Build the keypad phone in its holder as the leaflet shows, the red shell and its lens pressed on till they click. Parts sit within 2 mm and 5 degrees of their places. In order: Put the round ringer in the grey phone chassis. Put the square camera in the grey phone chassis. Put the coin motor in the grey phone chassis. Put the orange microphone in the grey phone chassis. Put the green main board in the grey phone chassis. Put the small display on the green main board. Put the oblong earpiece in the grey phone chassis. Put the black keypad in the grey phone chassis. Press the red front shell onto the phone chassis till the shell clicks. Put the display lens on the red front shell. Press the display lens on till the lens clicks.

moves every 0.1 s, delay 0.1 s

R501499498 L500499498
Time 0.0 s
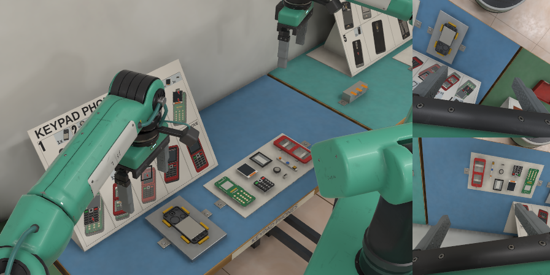C540 R551671529500600500454500411110e635636494 L472683428500600500454500411110e440642342

hold
R502501499500501500500
R504504499500502500500 L501499499
R506508500500503500500
R508511500500504500500
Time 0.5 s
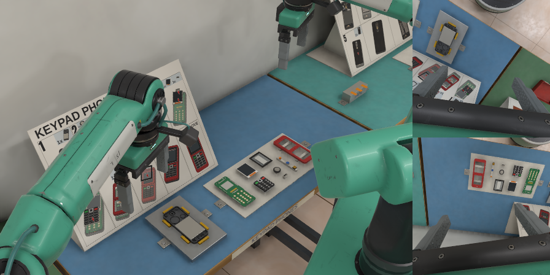C540 R552673529500600500452500412110e637637494 L472683429500600500454500411110e440642343

R510516499500506499500
R511519498500507499500e508514501
R511522497500507499500e509518502
R510526496499507500500e509520502
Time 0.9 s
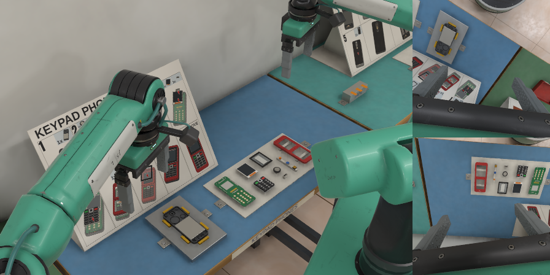C540 R556680529500600500445500416110e639641494 L472683428500600500454500411110e440642343

R509528495499508500500e509521502
R506530492499508499500e507524504
R504531490500507499500e505526505
R501533488499506499500e502526506
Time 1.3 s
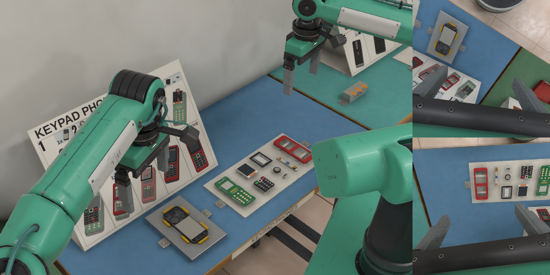C540 R559694527501600498435499424110e644652494 L472683429500600500454500411110e440642342

R498532487499506500500e501526506
R494531485500505500500e498525507
R492529483500504500500e497524507
R490527481500503499500e495522508
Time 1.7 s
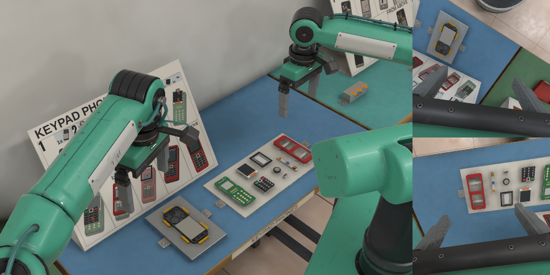C540 R557706522501600497430499428110e645659496 L472683429500600500454500411110e440642343

R489525481500503500500e493521508
R488522481501502500500e493520508
R488519482501502500500e491517508
R488516482501501500500e491514508
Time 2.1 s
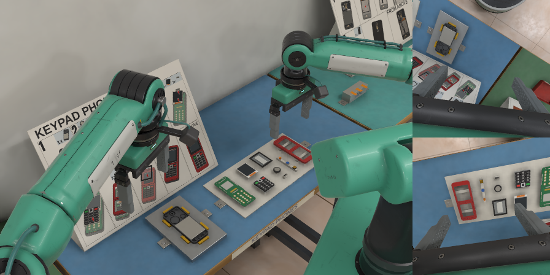C540 R552718514501600498427499432110e643669499 L472683429500600500454500411110e440642343

R489514483e491511507
R490510485501500501500e492509506
R491508486501500501500e492508506
R492506489e494506505
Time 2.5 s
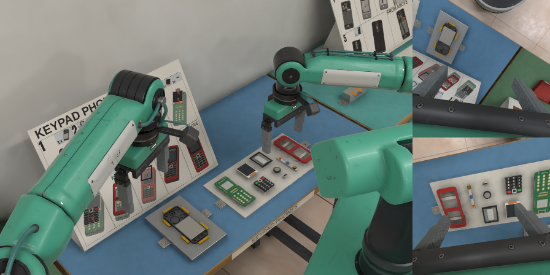C540 R548723509501600499427500432110e640672501 L472683429500600500454500411110e440643343

R495504491501500501500e495504504
R497503493501500500500
hold
hold
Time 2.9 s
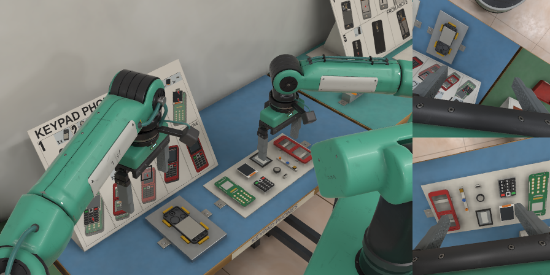C540 R546725506500600500427500432110e638674502 L472683429500600500454500411110e440642343

R500499499
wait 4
R501498498
R501497497
hold
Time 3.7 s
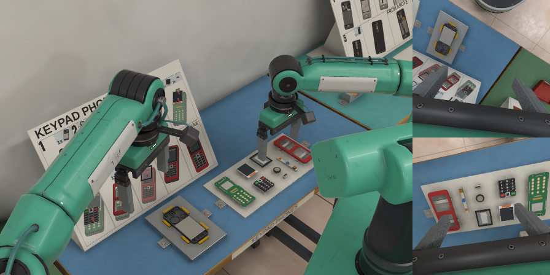C540 R546725506500600500427500432110e638674502 L472683429500600500454500411110e440642343

hold
hold
R501502499500500500460 L500499492
R501505499500500500460 L499499484
R501510499500500501460 L497499470
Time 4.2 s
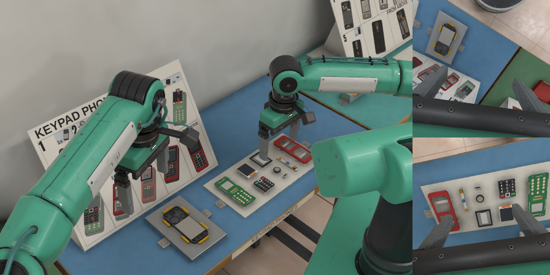C540 R546726506500600500427500432080e638674502 L472683426500600500454500411110e439643340

R501515499501500501460 L496499458
R501518499501500500460 L495499451
R501518499500500500471 L496499451
R501518499 L496499452e492502457
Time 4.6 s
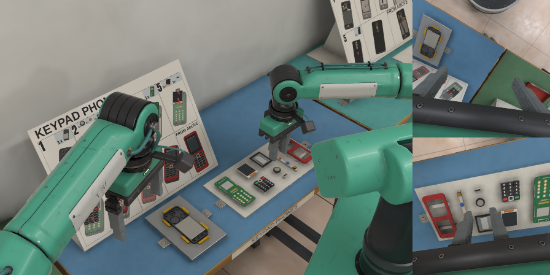C540 R546733505500600500427500432018e639674502 L470683408500600501454501411110e434644324

R501518500 L496499453e494502457
R501515500 L497498459e496503462
R501512499 L497499467e498503470
R501507499 L498499479e499503481
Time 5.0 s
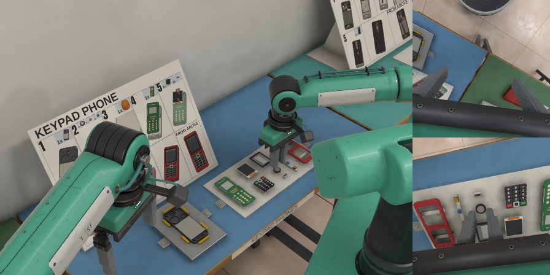C540 R546740506500600500427499432018e639674502 L468683391500600501454501411110e432645307

R501504500 L499499488
L500499494
hold
hold
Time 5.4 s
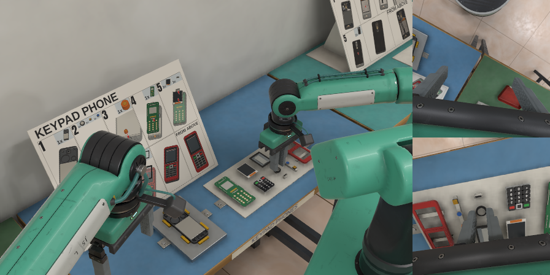C540 R547741506500600500427499432018e639674502 L468683388500600500454500411110e432645305

hold
hold
hold
L501499498
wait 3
R500502498500501501500
R501505498
